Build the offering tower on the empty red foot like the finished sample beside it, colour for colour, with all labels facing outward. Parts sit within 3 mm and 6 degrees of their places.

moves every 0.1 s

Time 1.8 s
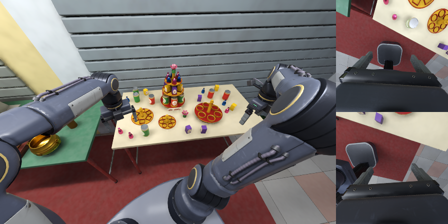C547 R598617340500600500588500548110e556539277 L445620331500600500588500548110e431544256 E472547

R499499498500500500464 L499499498
R496500499 L497500495
R491502500 L495502490
R481505502 L489505480
R470509505 L483508468
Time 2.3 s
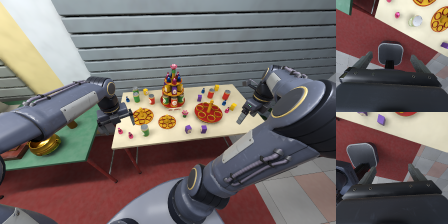C547 R592619341500600500588500548085e556539275 L442622326500600500588500548110e429543252 E472547

R460512506501501500500 L478511459
R453515508501503500500 L475512453500499500500
R451516508500505500500 L475512451
R450517509500507500500 L475511450500499500500
R449517509500507500500 L475511449500499500500
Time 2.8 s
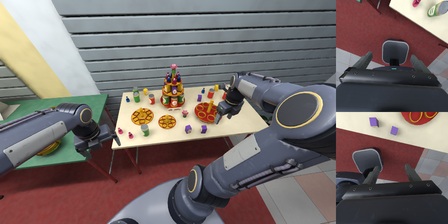C547 R570627346501600500591500542074e557539274 L430628303500600500587500549110e422539231 E472547

R449517509500507500500 L476510449500499500500
R450517509500507501500 L475509448
R451516509501508501500 L475508449500499500500
R449517509501508500500 L474509448
R449517509500507500500 L474510449499499500500
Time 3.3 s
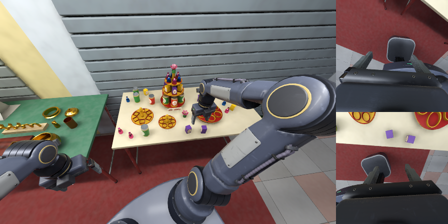C547 R540637351501600500596499528074e558541284 L416634273500600501586499550110e419541205 E472547

R450517509500507501500 L473511451
R451517509500507501500 L473511452499499501500
R451517509500507501500 L472512453
R450517510501508500500 L469514453
R450517509501508500500 L468515455500499500500e513510474
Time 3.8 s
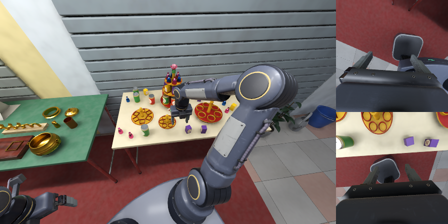C547 R513647357501600500599499515074e554545302 L401641248500600501586499552110e425548183 E472547

R450517509500507501500 L468516455e512508480
R450517509500507501500 L467517455499498501500e511505488
R450517509501507500500 L466518456
R450517509501507500500 L467517459
R450517509500507501500 L469516463
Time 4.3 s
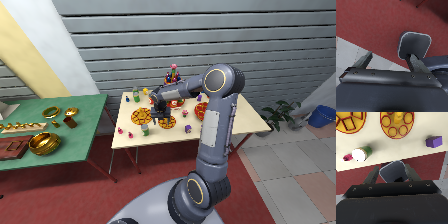C547 R486657361501600500600499502074e538553320 L385651225501600501585499553110e430550177 E472547

R451517509500507501500 L476512472
R451518510500507500500 L483508481499499501500
R455516509501507500500 L491503490
R460514508501506501500e470521515 L497500496
R469511506
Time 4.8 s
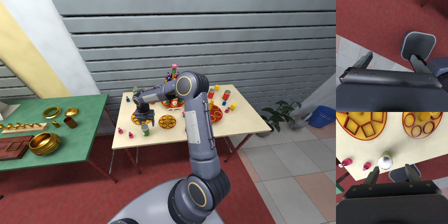C547 R461666366501600500599499489074e519564331 L379654218500600500584500554110e429548180 E472547

R480507504 L501499500500500500500
R490503502
hold
R501500499500501500500
hold
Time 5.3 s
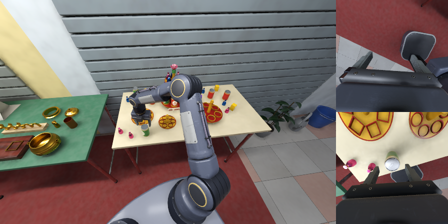C547 R457667367500600500599500489074e514567332 L379654218500600500584500554110e429548180 E472547

R501499499500500500500
R501499500
hold
L502499499
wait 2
R501500499
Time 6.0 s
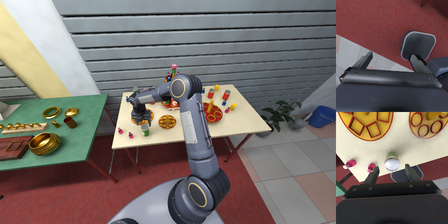C547 R457667367500600500599500489074e514567332 L379654218500600500584500554110e429548180 E472547

R501503499
R501508500
R501515500
R501521500500500501500
R502523500
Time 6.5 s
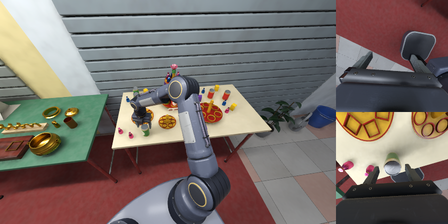C547 R457675367500600500599500489074e513570334 L379654218500600500584500554110e429548180 E472547

R502522500
R501517500
R501511500
hold
R501501499
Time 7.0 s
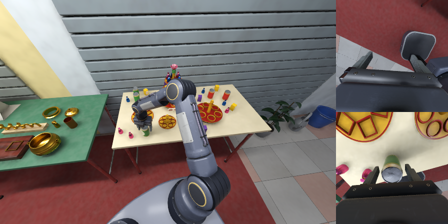C547 R458682367500600500599500489074e511574336 L379654218500600500584500554110e429548180 E472547

hold
R501499499500500500474
R501499500
hold
hold
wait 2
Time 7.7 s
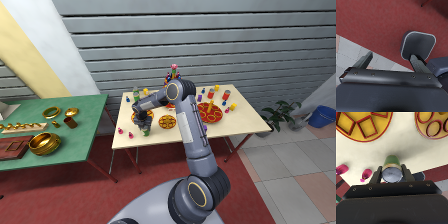C547 R458682367500600500599500489053e511574336 L379654218500600500584500554110e429548180 E472547

hold
hold
R501499499500500500495
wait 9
R501498499
hold
hold
hold
R501493500
R501486500
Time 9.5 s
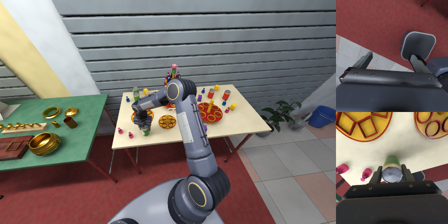C547 R458680367500600500599500489053e511573336 L379654218500600500584500554110e429548180 E472547

R501475499
R501468499
R501472499
R501481499
R501491500
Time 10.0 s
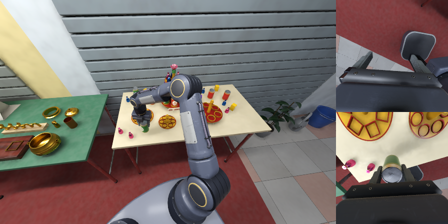C547 R458668367500600500599500489053e514567332 L379654218500600500584500554110e429548180 E472547

R501496500
R501499499
hold
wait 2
R502493500
R506486502
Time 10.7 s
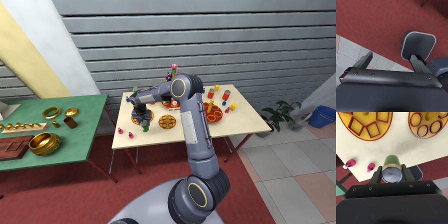C547 R458666367500600500599500489053e515566332 L379654218500600500584500554110e429548180 E472547

R518479506
R531476510
R542477513501501500500e533488494
R548481516e534490494
R553485518500501500500
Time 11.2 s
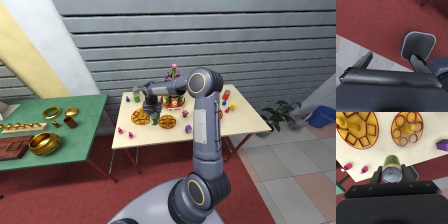C547 R477655374500600501599500488053e528560329 L379654218500600500584500554110e429548180 E472547

R553489518
R554491519500501500500
R553493519500501500500
R554494519500502500500
R554496519
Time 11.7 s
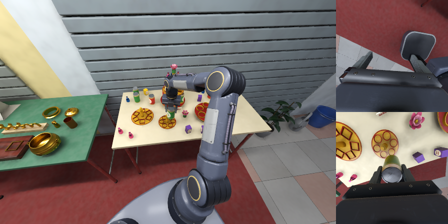C547 R506651385499600500599501486053e543557325 L379654218500600500584500554110e429548180 E472547

R554498519
R555499520500501499500
R552500519
R553502518500502500500
R554504518e520512506
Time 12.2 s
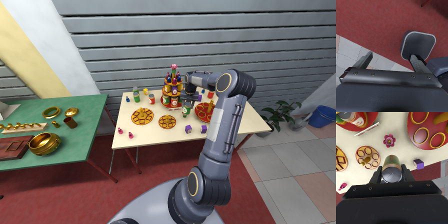C547 R535652396500600500599500483053e552561326 L379654218500600500584500554110e429548180 E472547

R553506519501501500500
R551509518
R550511517500501499500
R548516516
R541521514
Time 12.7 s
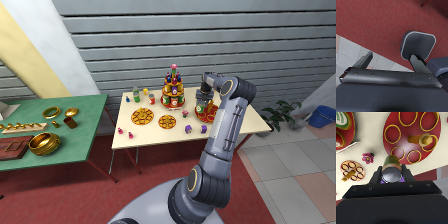C547 R561660406500600500598500482053e560571332 L379654218500600500584500554110e428548180 E472547

R528522509501500500500
R514521504
R504518500
R500515499
R500512498
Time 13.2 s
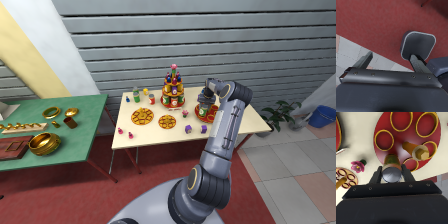C547 R567671408500600500598500482053e563578336 L379654218500600500584500554110e428548180 E472547

R500510499
R500506499
hold
hold
R501499499500500500510
hold
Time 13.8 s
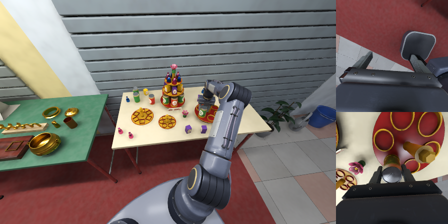C547 R567673408499600500598501482053e564580337 L379654218500600500584500554110e428548180 E472547

hold
hold
hold
hold
R499498499
R499494499
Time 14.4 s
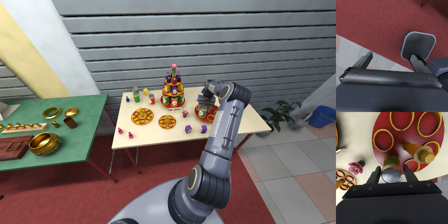C547 R567673408500600500598500482063e563580337 L379654218500600500584500554110e428548180 E472547

R500487499
R500477499
R498469499
R491469498500499500500
R481477496500497500511
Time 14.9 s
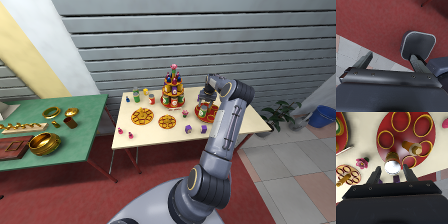C547 R566662408500600500598500482063e562574334 L379654218500600500584500554110e428548180 E472547

R467487494500494500500
R455495492500492500500
R450502492500491500500e487493500
R449506493500491500500e486497503
R449509495500491500500e484500506
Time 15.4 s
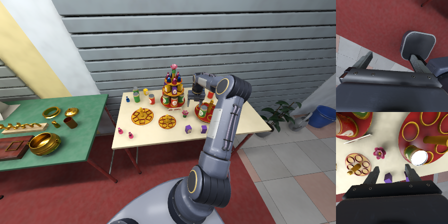C547 R542659404500600500600500497074e555569333 L379654218500600500584500554110e428548180 E472547

R448511495500490500500 Le500502497
R449511495500490500500
R449511495500491500500
R454509495500492500500
R462508495500493500500
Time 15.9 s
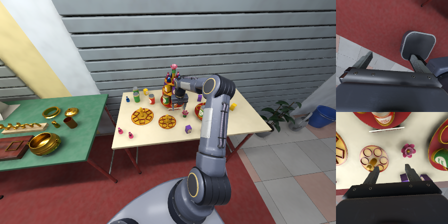C547 R515665402500600500599500514074e544572338 L379654218500600500584500554110e429549179 E472547

R472505496500495501500
R484502498
R493501499
R499500500501499500500
hold
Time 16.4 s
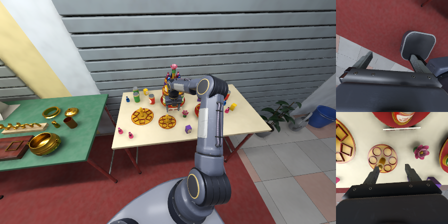C547 R507667401500600500598500519074e540573339 L379654218500600500584500554110e429549179 E472547

R501499499500500500500
L500499499
R500494499e501496501 L500494499e499494500
R500486499e501487501 L500486499e499486500
R501479499e500480500 L501480499e500480500
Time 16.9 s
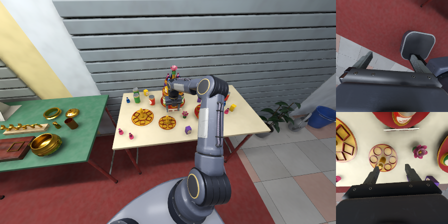C547 R507667401500600500598500519074e541574339 L379653218500600500584500554110e429550179 E472547

R501477499e500479500 L501478499e501479500
R501479499e500480500 L501480499e500479501
R501486500e500485501 L500486500e498483502
L501494500e498492502
R500499499
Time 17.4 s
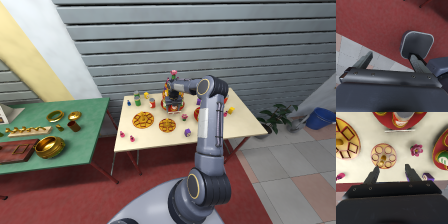C547 R507668401500600500598500519074e541573339 L379654218500600500584500554110e428549179 E472547

hold
hold
hold
B501499499
B506497493
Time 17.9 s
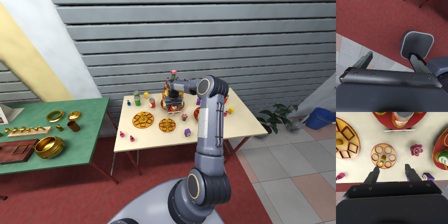C547 R507667401500600500598500519074e541573340 L379654218500600500584500554110e429549179 E472547

R501499500 B514492484
B524486474
B532480465
L501499502 B538475457
B545470448
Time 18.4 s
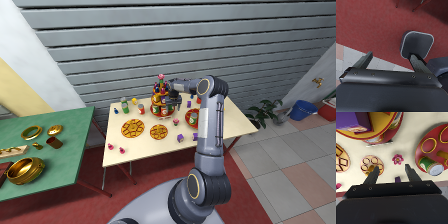C547 R507667401500600500598500519074e539573338 L379654218500600500584500554110e430549176 E472547

B550467442
B554465438
B555464437
B556463435
B556463434
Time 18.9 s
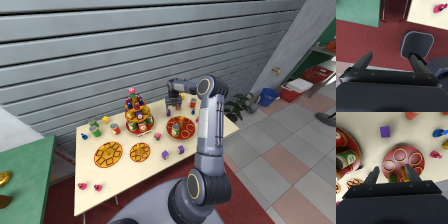C547 R507667401500600500598500519074e538573337 L379654218500600500584500554110e430549174 E472547

B555464437
B552466441
B548469445
B540474453
B535478460
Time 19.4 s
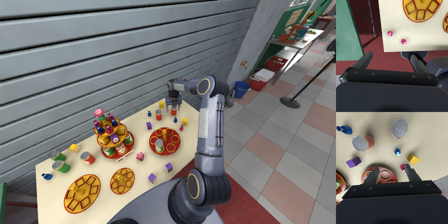C547 R507667400500600500598500519074e539573337 L379654218500600500584500554110e430549175 E472547

B527484470
B518489479
B509494489
hold
hold
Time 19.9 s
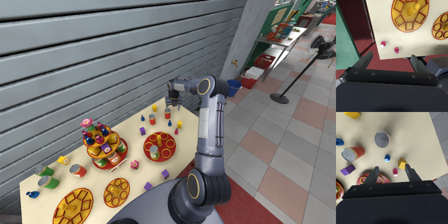C547 R507667400500600500598500519074e541573339 L379654218500600500584500554110e429549179 E472547

hold
hold
hold
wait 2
E503501
E521507
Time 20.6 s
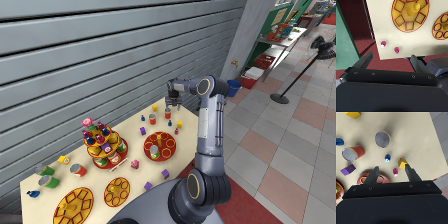C547 R507667401500600500598500519074e541573339 L379654218500600500584500554110e429549179 E472547

E550516
E580526
E595531
E588529
E561520
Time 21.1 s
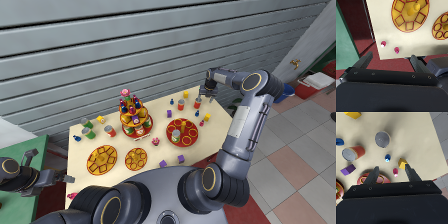C554 R570664387500600500598500482074e579570318 L384651264500600500598500519110e416546209 E494554

hold
hold
hold
hold
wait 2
R496500502
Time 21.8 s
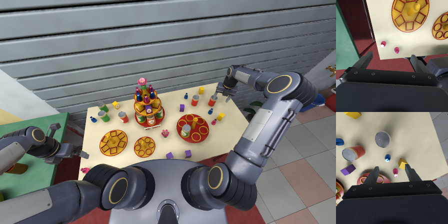C556 R588664379500600500596500471074e589569308 L389650277500600500600500508110e415545219 E500556

R490502505500498500500
R481505510500494500500
R473508515500491500500
R466510519500488500500
R460512522500486500500
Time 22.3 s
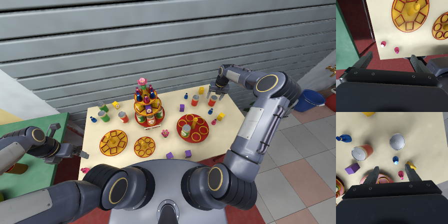C556 R576667385500600500598500483074e584574315 L389650277500600500600500508110e415545219 E500556

R457513524500485500500
R458512523500485500500
R462511520501486500500
R469509517501489500500
R479506512501493500500
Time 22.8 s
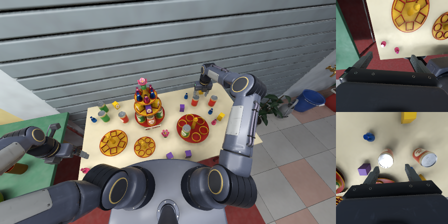C556 R556674397500600500600500508074e571585326 L389650277500600500600500508110e415545219 E500556

R488503506500497500500
R495501502
R499500500
hold
hold
R501503499
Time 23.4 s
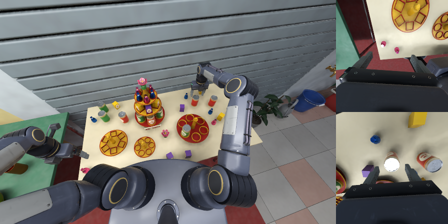C556 R552675398500600500599500511074e569588327 L389650277500600500600500508110e415545219 E500556

R500508499
R500515499
R501520499501500500500
R501523499
R501522499
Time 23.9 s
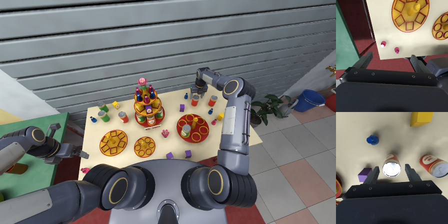C556 R552683398500600500599500511074e568592329 L389650277500600500600500508110e415545219 E500556

R500517500
R500510499
R500505499
hold
hold
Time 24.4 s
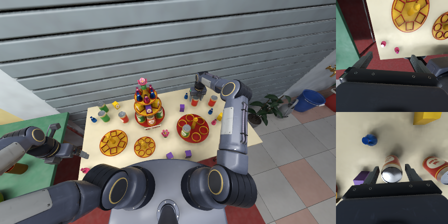C556 R552689399500600501599500511074e568595330 L389650277500600500600500508110e415545219 E500556

R501498499500500500474
hold
hold
hold
hold
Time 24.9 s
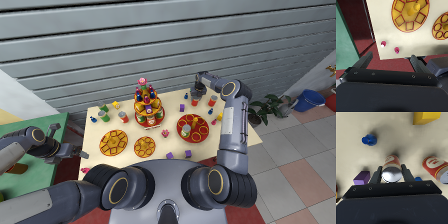C556 R552689398500600500599500511053e568595330 L389650277500600500600500508110e415545219 E500556

hold
R500500499500500500495
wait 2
R500494499
R500486499
R500474500500500501500
R500467499e505486494
R501471499
